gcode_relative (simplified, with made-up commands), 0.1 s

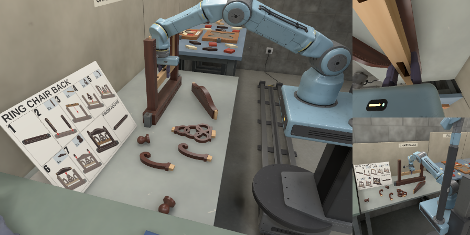R 728 30 140, -1 1 -100, 100 0 -1, 23. Base. Camera 386 1045 573, 22 -82 -53, -96 -27 1

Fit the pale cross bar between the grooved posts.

G91 G1 X0.0 Y0.2 Z-5.3 A0.0 B0.0 C0.0 S0.0
